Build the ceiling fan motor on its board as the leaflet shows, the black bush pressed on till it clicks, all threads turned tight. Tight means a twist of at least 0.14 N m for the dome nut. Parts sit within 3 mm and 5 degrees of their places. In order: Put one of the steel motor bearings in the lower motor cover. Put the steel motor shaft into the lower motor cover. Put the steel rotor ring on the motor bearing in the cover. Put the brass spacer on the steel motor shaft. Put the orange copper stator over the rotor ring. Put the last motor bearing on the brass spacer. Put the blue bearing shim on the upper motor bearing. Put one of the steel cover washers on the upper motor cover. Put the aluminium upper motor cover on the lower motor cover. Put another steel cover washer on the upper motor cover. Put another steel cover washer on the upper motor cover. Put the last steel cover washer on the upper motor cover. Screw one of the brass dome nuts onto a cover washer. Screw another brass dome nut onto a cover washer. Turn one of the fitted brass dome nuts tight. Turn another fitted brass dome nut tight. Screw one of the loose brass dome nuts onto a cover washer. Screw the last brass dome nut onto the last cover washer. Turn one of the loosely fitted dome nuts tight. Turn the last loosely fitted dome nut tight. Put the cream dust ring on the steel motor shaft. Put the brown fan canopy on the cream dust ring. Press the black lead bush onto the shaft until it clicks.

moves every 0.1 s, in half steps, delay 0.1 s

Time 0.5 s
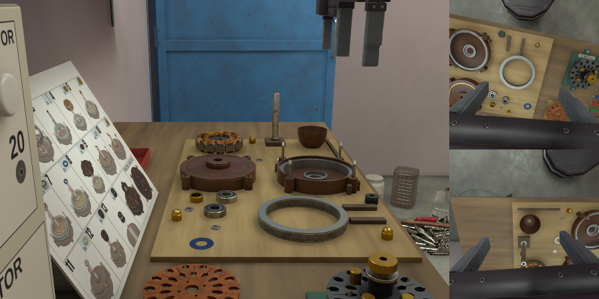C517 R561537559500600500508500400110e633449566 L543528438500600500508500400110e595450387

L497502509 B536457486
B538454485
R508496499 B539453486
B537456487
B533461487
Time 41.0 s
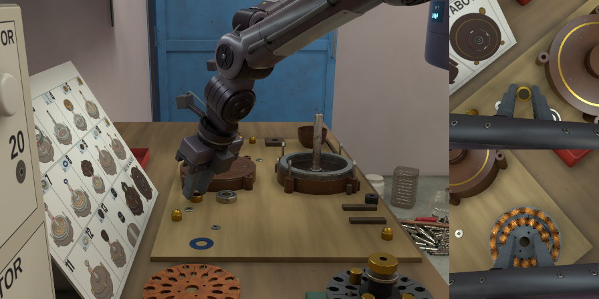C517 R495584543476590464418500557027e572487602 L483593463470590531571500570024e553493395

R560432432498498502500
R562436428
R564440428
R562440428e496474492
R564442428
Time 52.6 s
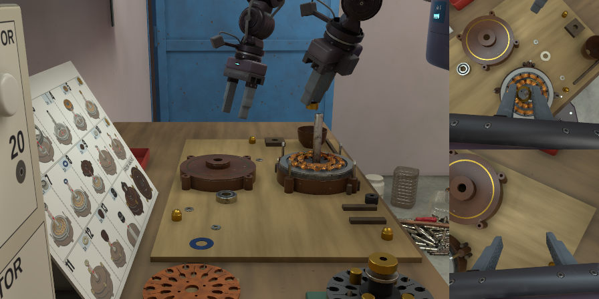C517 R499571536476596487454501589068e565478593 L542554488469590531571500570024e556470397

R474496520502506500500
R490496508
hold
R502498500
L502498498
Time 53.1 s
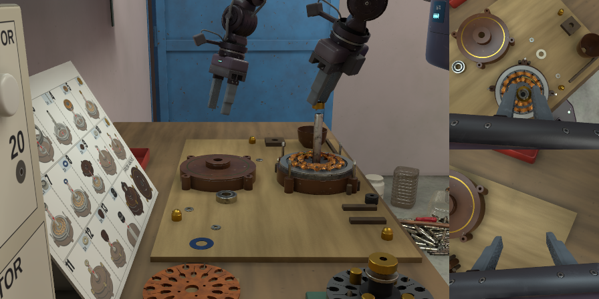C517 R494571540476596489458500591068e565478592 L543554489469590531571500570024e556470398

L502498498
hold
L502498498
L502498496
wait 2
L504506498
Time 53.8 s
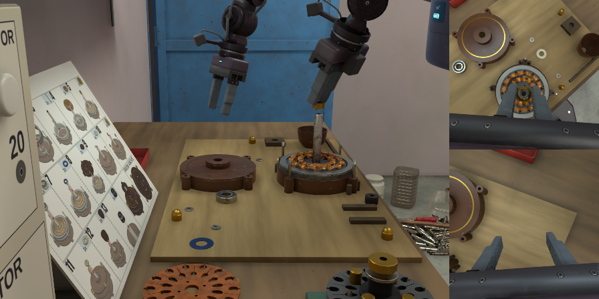C517 R494571540476596489458500591068e565479592 L543554489469590531571500570024e556470397

L506514498
L506518498
L504518498
L502528498
L502540498e492518504
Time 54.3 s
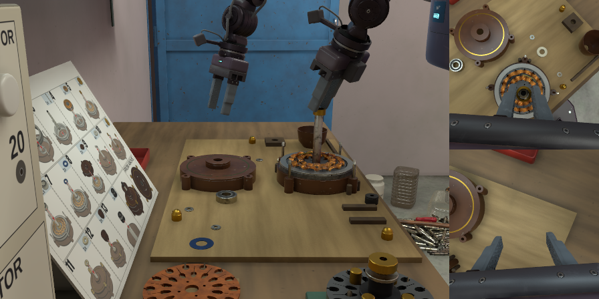C517 R494571540476596489458500591068e565479592 L544559488469590531571500570024e555473398

L502548500e490522506
L502552500e488534508
L504554500
L504554498
L502550498
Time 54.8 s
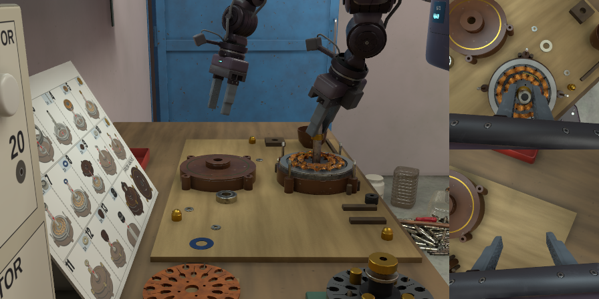C517 R493571540476596489458500591068e565479592 L544573489469590531571500570024e552482400

L502544500
L502532500
L504518498
L504508500
hold
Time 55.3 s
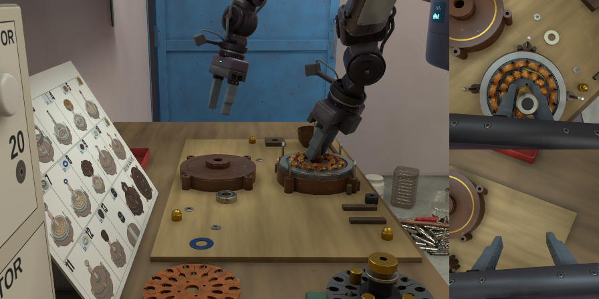C517 R494571540476596489458500591068e565479592 L544583489469590531571500570024e551488401

hold
L502500500500500500510
L502500500500500500505
hold
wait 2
L502498498
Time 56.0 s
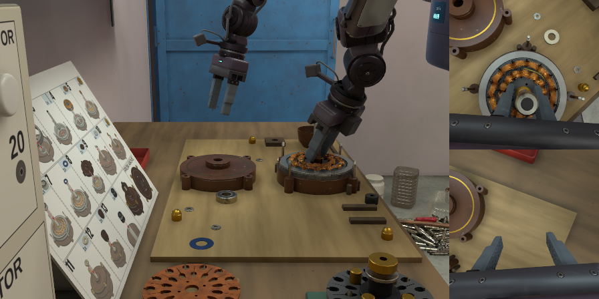C517 R494571540476596489458500591068e565479592 L544583489469590531571500570029e551488401

L502494498
L502474498
L502450498
L502424500e510450494
L502406500e516436492
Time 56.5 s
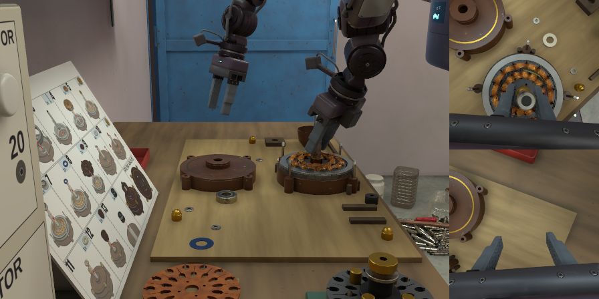C517 R493571540476596489458500591068e565479592 L544578489469590531571500570029e551484400

L498396498e522438484
L488402490500500500525e528450478
L460446474e528480466
L434496460498500498500
L424534454
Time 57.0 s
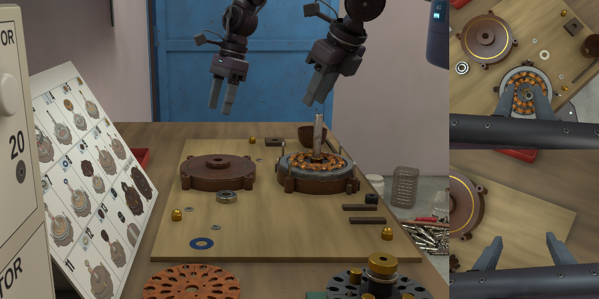C517 R494571540476596489458500591068e565479592 L538555485469590531571500570029e559472392

R500498498 L424556456
L428564456498500500500
L430564456498500500500
L430564456e498530494
L430562456500500500500
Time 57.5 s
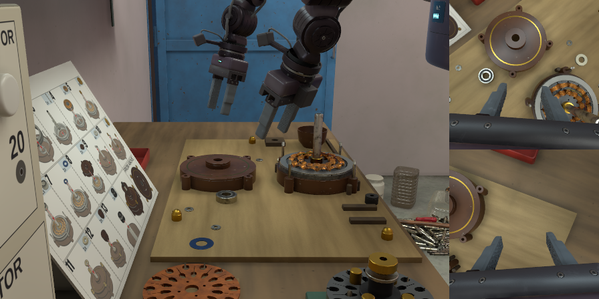C517 R493571540476596489458500591068e565479592 L518569474471591530571500570054e560481386

L432560460
L438556462498500500500
L454542472
L470526482
L486512492
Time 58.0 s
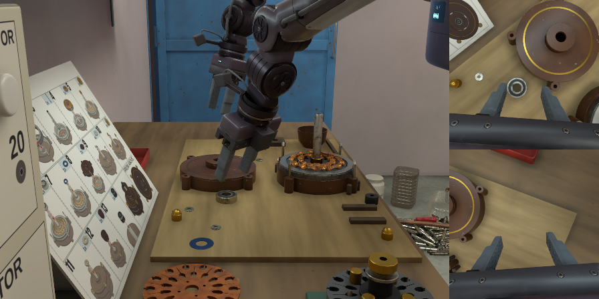C517 R493571540476596489458500591068e565478592 L500585464472591529571500570054e558488388

L498500496
hold
hold
L502510500
L502522502
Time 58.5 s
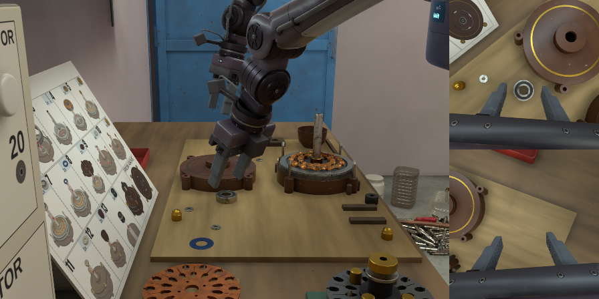C517 R494571540476596489458500591068e565478593 L498586463471591529571500570054e558489388

L502526502
L502520500
L502516498
L502514498
hold
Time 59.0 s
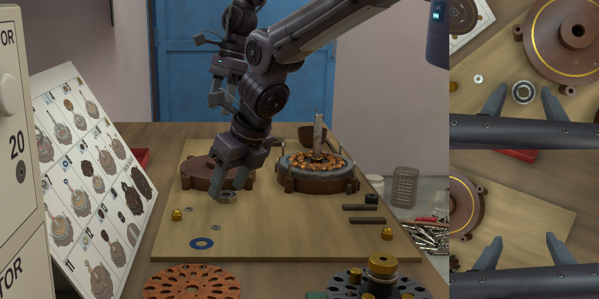C517 R494571540476596489458500591068e565478592 L498593463471591529571500570054e556492389

hold
L502500500500500500477
hold
hold
hold
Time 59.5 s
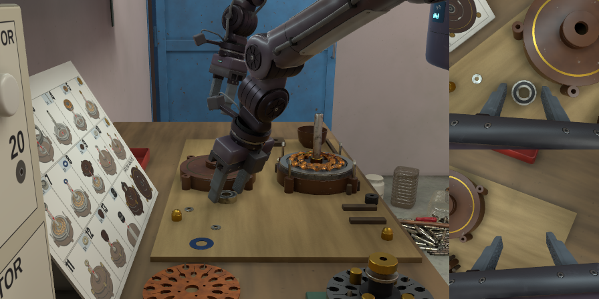C517 R494571540476596489458500591068e565478593 L498594463471591529571500570053e556493389

hold
hold
hold
hold
L504478500
L508458502
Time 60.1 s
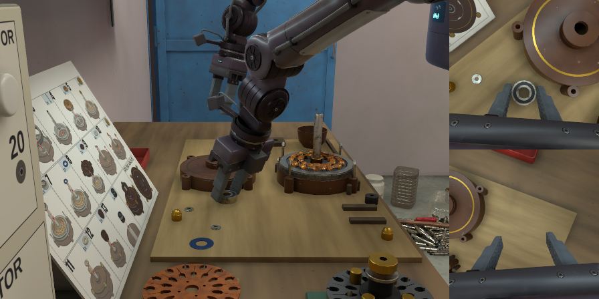C517 R493571540476596489458500591068e565478593 L498593463471591529571500570039e556493389

L524442512
L546436524e508466492
L558434532e504464500
L564438534
L566438536
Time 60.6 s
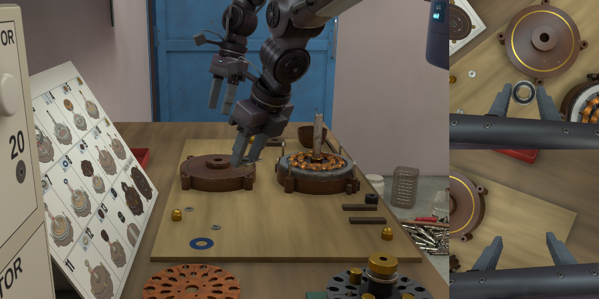C517 R494571540476596489458500591068e565478593 L510575470471591529571500570039e559483386

L566438536
L566438536
L566440536
L568440536
L568444536e494460528
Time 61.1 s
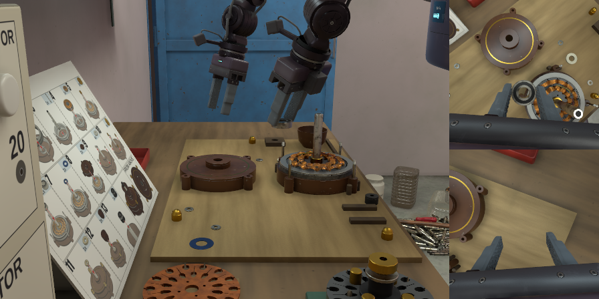C517 R494571540476596489458500591068e565479592 L528558480471591529571500570039e559475389

L568462538
L568484536
L552502528
L532510518
L516506508
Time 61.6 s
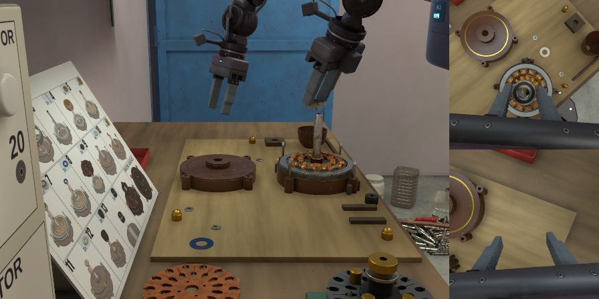C517 R494571540476596489458500591068e565478592 L543555488471591529571500570039e556470398

hold
hold
L506508498
L508516498
L506516498
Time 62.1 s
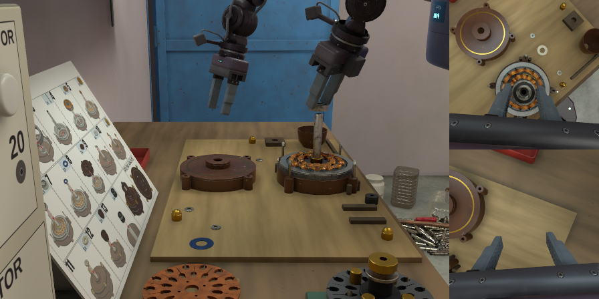C517 R494571540476596489458500591068e565478592 L544556488471591529571500570039e555470399

L504516498
L502522498
L502532498
L502542500
L502548500e490526508
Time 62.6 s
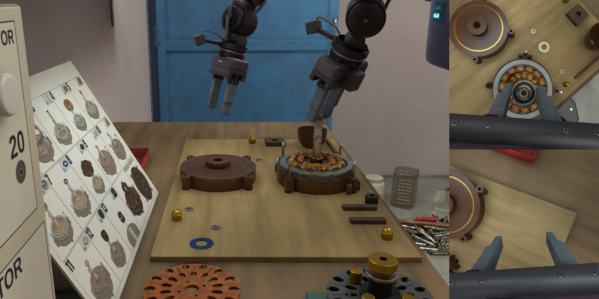C517 R494571540476596489458500591068e565478592 L544564488471591529571500570039e553474400

L502550498
L504548500
L504544500
L502540500
L502528500
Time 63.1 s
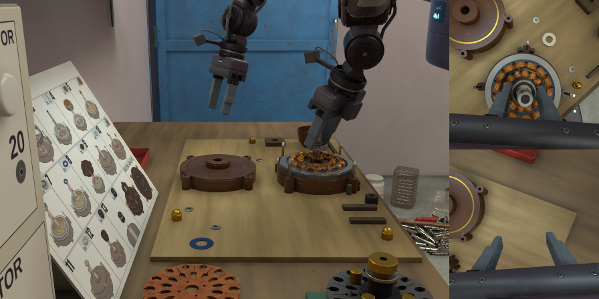C517 R493571540476596489458500591068e565479592 L544577488471591529571500570039e551482402

L504514500
L502506500
hold
hold
L502500500500500500510
L502500500500500500508
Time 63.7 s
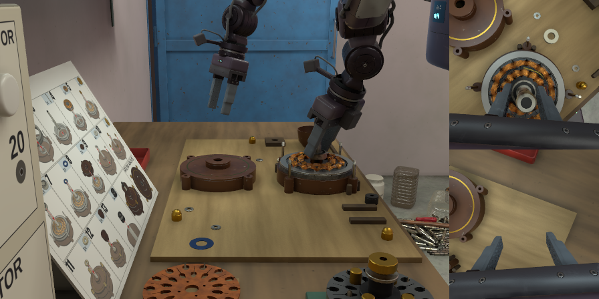C517 R494571540476596489458500591068e565479592 L544581488471591529571500570039e550485402

hold
hold
L502494498
L504476496
L510460490498502500475
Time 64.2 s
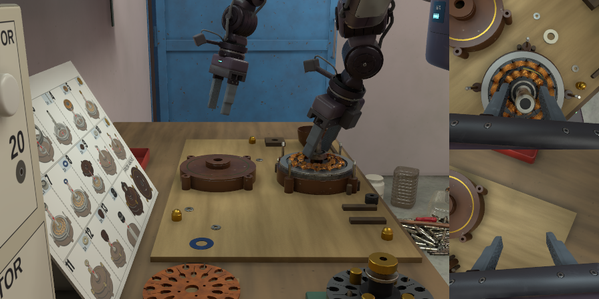C517 R493571540476596489458500591068e565479592 L544579488471591529571500570047e551484402

L528460466496512496500
L536472440492520492500e536472440
L502492428490524492500e542480436
L456512428488526494500e538496442
L432522430486524494500
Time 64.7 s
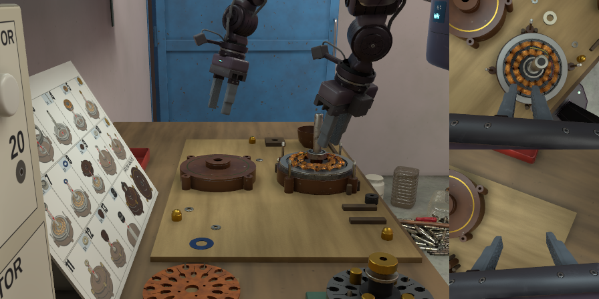C517 R494570540476596489458500591068e565479592 L544574473481595526583501556022e559479388

L426522432486524496500
L424522434488524496500
L426522434488524496500
L428520434488524496500
L428520434488524496500
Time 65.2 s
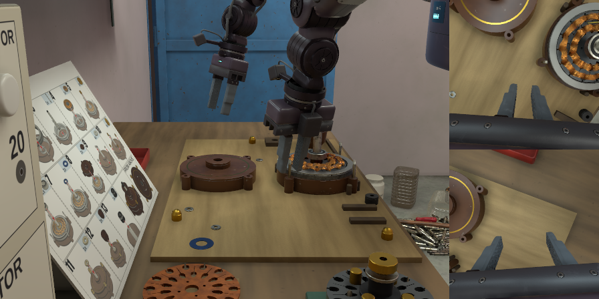C517 R494571540476596489458500591068e565479592 L523581455491598517594503535022e562479384

L426522434486524496500
L426522434486524496500
L424520436488524498500e474512534
L426518436488524498500e472518538
L432518436488522496500e470532540
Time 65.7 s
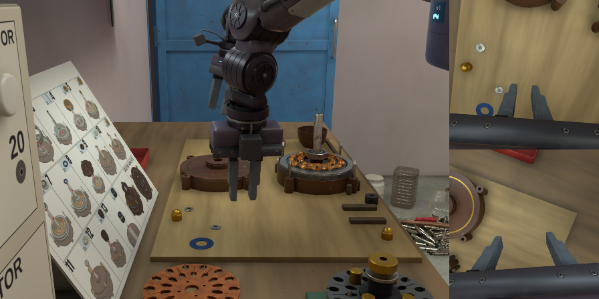C517 R493571540476596489458500591068e565479592 L503586438497600508599502514022e558480390

L436518442488520498500
L452514456492516498500
L470506472494510500500
L488502486496504500500
hold
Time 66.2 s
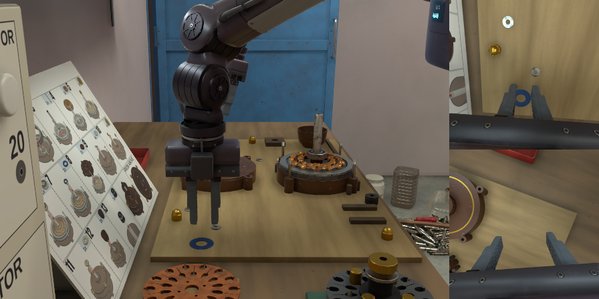C517 R493571540476596489458500591068e565478593 L490590426500600500600500500022e552485399

hold
hold
L502510500
L502522500
L502524500
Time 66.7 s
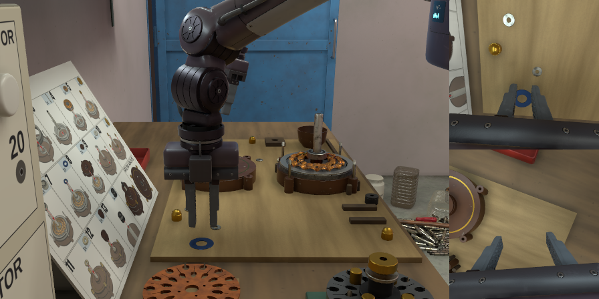C517 R494571540476596489458500591068e565478593 L489593426500600500600500500022e551487400

L502518502
L502514500
L502510498e496522504
L504508490
L504508480
